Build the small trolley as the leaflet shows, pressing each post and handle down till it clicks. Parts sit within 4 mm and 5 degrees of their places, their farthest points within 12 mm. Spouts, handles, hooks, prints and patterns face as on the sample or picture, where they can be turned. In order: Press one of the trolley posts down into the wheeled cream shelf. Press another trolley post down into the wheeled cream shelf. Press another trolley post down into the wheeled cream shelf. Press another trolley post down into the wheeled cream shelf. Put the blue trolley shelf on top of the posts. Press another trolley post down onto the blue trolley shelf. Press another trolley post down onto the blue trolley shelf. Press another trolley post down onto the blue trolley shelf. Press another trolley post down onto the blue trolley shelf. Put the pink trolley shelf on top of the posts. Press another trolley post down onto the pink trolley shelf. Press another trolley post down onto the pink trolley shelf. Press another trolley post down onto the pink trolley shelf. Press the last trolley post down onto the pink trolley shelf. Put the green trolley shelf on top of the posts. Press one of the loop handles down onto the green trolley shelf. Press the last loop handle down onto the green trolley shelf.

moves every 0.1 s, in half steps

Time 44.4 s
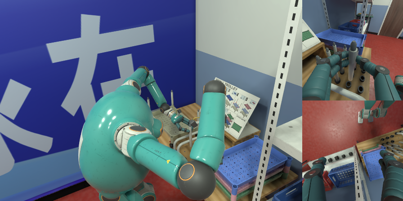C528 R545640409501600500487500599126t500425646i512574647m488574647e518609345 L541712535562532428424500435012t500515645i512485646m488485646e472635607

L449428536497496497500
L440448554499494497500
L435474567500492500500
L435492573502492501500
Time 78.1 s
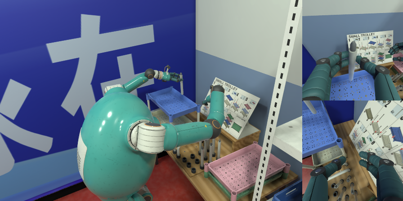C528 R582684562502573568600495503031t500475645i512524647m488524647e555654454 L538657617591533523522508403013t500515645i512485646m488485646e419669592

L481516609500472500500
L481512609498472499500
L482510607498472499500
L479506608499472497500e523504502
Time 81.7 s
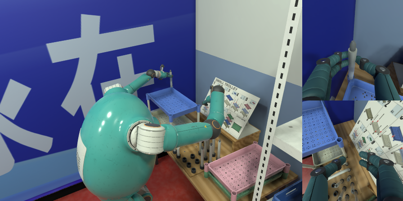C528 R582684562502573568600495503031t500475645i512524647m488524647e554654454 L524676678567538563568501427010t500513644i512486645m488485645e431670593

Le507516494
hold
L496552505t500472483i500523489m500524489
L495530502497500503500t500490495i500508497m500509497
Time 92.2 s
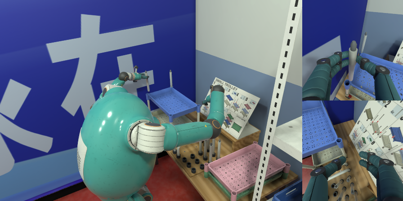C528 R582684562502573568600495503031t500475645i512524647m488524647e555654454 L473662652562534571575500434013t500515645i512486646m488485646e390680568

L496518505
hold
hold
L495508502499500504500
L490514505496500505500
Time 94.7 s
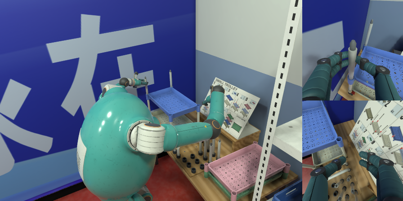C528 R582684562501573568600495503031t500475645i512524647m488524647e554654454 L471675654561537570575501434010t500513644i512487646m488485645e390684563

hold
L497526503495500502500t500472483i500524488m500524489
L498508499497500501500t500490496i500509497m500509497
L497504501498500499500t500501500i500499500m500499500
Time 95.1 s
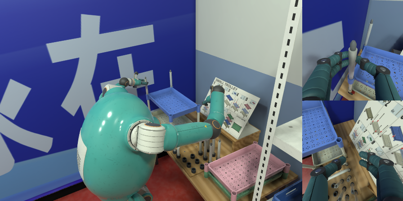C528 R582684562502573568600495503031t500475645i512524647m488524647e554654454 L471675653561538570575501434012t500515644i512486646m488485646e389684563

Lt500502500i500498500m500498500
Lt500502500i500497500m500497500
L496502499t500502500i500496500m500496500
L483494483t500508500i500491500m500493500
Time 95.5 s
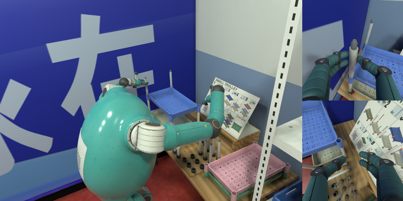C528 R582683562502573568600495503031t500475645i512524647m488524647e555654454 L470676653561538570575500434020t500518644i512482646m488481646e389684563

L472488463t500510501m500493501
L483498440499508497500t500507501
L503512426498516493500
L534530425499522491500
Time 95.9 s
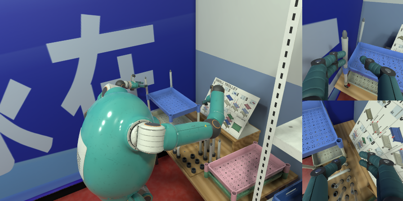C528 R582683562502573568600495503031t500475645i512524647m488524647e554654454 L468676640567536565570498429034t500526645i512476646m488476647e382684554

L560538429499526491500i500499500
L571538429499526491500
L570534426501526492500
L569528422501526492500
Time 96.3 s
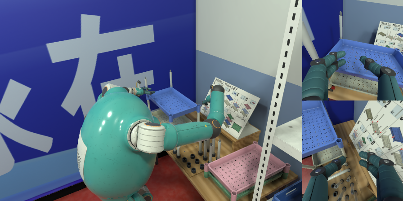C528 R582683562502573568600495503031t500475645i512524647m488524647e554654454 L483684624580531551555494417034t500527645i512475646m488476647e383688548

L568522419501526492500
L566516419501524492500e515520484
L563512415503524493500e517522485
L562510413503524493500e516520487
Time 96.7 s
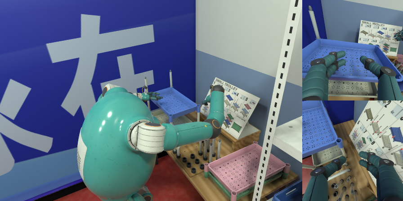C528 R582684562502573568600495503031t500475645i512524647m488524647e555654454 L498687606589526536539493408034t500527645i512475646m488476647e386692545

L562506413505522493500e519518490
L562500413505522493500e523518492
L560500412505522493500
L560500412505520493500
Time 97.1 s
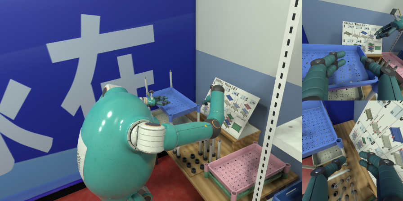C528 R582683562502573568600495503031t500475645i512524647m488524647e555654454 L511687586595520523524495403034t500527645i512475646m488476647e391696542

L558502413505520493500
L558502411504520495500
L558508411504520495500
L560516414505520498500
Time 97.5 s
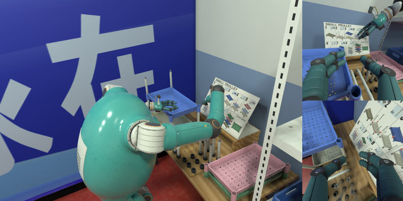C528 R582684562502573568600495503031t500475645i512524647m488524647e555654454 L524688567598515510510497401034t500527645i512475646m488476647e399702539

L560526418504518500500
L559540422504516501500
L556552428503514503500
L551566436502512507500
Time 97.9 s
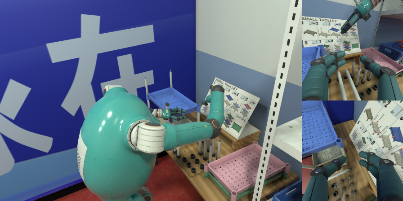C528 R582684562502573568600495503031t500475645i512524647m488524647e555654454 L537698550599517499499500400034t500527645i512475646m488476647e408707535

L547578445501510509500
L540590458502506512500
L533596470501504513500
L527600481500500517500
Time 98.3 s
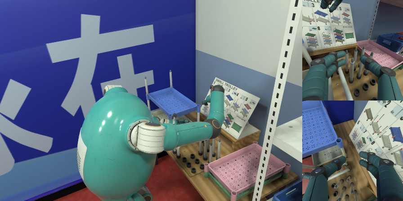C528 R582684562502573568600495503031t500475645i512524647m488524647e555654454 L545717542597525495495501400034t500527645i512475646m488476647e415709533

L523602490500498517500
L524596494499498513500
L523582501501498509500
L521560502500498506500
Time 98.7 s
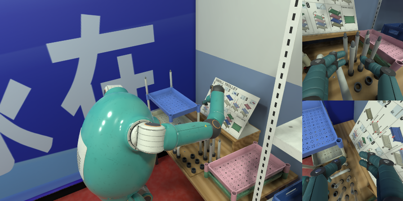C528 R582684562502573568600495503031t500475645i512524647m488524647e555654454 L550737540594533496496500400034t500527645i512475646m488476647e421711532

L519538501
L511518500
hold
hold
hold
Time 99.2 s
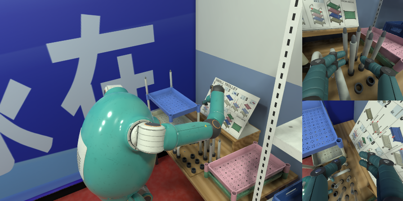C528 R582684562502573568600495503031t500475645i512524647m488524647e555654454 L551740540594534497496500400034t500527645i512475646m488476647e424711532

hold
L515502500
L530502499
L535500499
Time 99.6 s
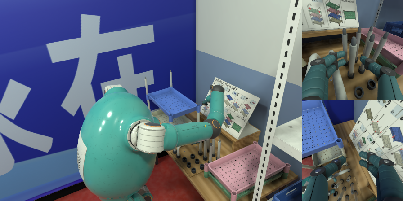C528 R582684562502573568600495503031t500475645i512524647m488524647e555654454 L555740540594534497496500400034t500527645i512475646m488476647e427712532

L529502498t500496500i500504500m500504500
L520500499t500488500i500512500m500512500
Lm500511500
L503500499t500497499i500502499m500503499
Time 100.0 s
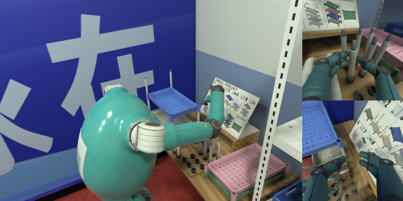C528 R582684562502573568600495503031t500475645i512524647m488524647e555654454 L559741540594534497496500400016t500517646i512484647m488484647e431712532

Lt500499500i500502500m500501500
Lt500497499i500502499m500504499
Lt500492498i500507499m500508498
Lt500488495i500509497m500510496
hold
Lt500489496m500509497
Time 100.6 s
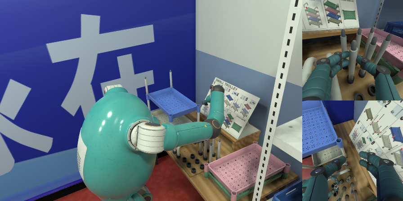C528 R582684562502573568600495503031t500475645i512524647m488524647e555654454 L559741540594534497496500400013t500516645i512486646m488486646e431712532

hold
L500496500
L500482500
L500464500e500502483
L498442499500502500500e502502479
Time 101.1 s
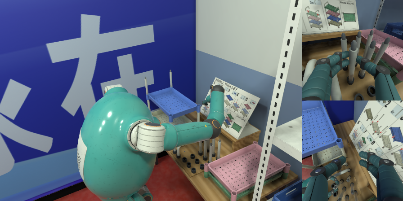C528 R582684562502573568600495503031t500475645i512524647m488524647e555654454 L559737540594534497496500400013t500516645i512486646m488486646e431712530

L497426497501504498500
L493414491500508496500
L489408489499514491500
L484402502497516490500
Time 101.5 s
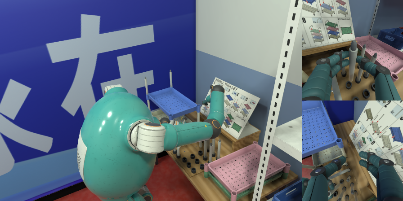C528 R582684562502573568600495503031t500475645i512524647m488524647e555654454 L558719538595531491491500400013t500516645i512486646m488486647e430712531

L482402523499514491500
L484408545500508496500
L488418564
L492424574e517482567
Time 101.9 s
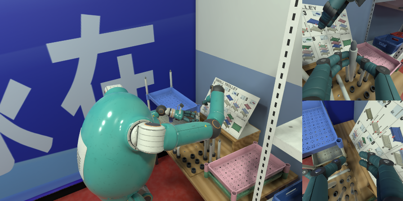C528 R582684562502573568600495503031t500475645i512524647m488524647e555654454 L555699547595528485484500401013t500516645i512486646m488486647e430709546

L497428578501498503500e525480563
L503428579501496503500
L510426579501494503500
L515426577500494504500
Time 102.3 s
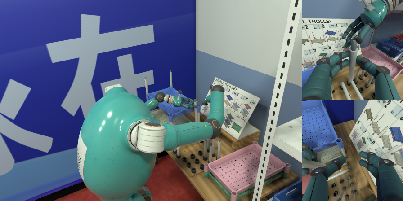C528 R582684562502573568600495503031t500475645i512524647m488524647e555654454 L555684564595529487487500401013t500516645i512486646m488486647e437704560

L520426575500492504500
L526426570500492504500
L529428569502492505500e557456552
L529436563503494503500e553456545
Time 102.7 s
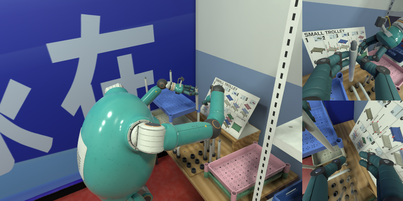C528 R582684562502573568600495503031t500475645i512524647m488524647e555654454 L560668580594533492492500400013t500516645i512486646m488486647e448694573

L527450556501494503500e544460535
L518482537
L510510519
L504518506500498500500
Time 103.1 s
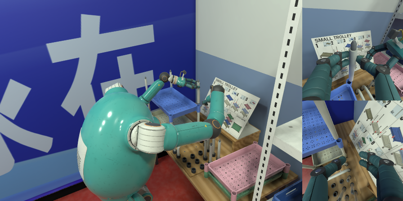C528 R582684562502573568600495503031t500475645i512524647m488524647e555654454 L565663588594534494494500400013t500516645i512486646m488486647e454689577

hold
hold
hold
L498508506499500502500
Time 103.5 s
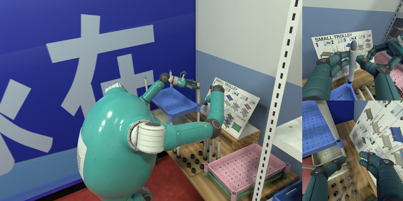C528 R582684562502573568600495503031t500475645i512524647m488524647e555654454 L565664588594534495495500400013t500516645i512486646m488486647e453690577

L498514510501500503500
L501518509
L504520501
L503522499
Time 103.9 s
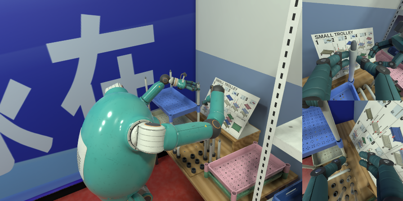C528 R582684562502573568600495503031t500475645i512524647m488524647e555654454 L565668590594535495495501400013t500516645i512486646m488486647e452690577

L503524499
L502526501
L500526500
L500516500
